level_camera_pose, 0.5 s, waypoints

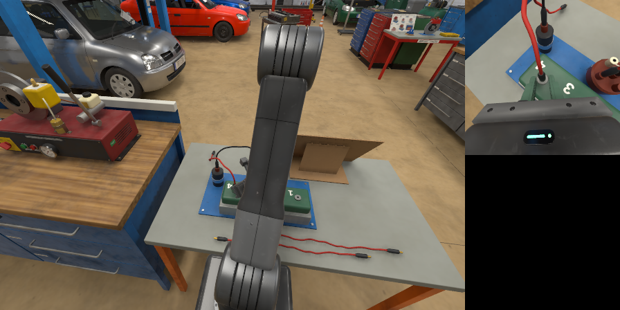R 19 657 531, -38 77 51, 80 0 60, 25. Base. Camera 802, 0 67 75, 100 0 0
R505664383462577551580500560025 B500500500

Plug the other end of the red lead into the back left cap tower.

R505645382463578551561479576025
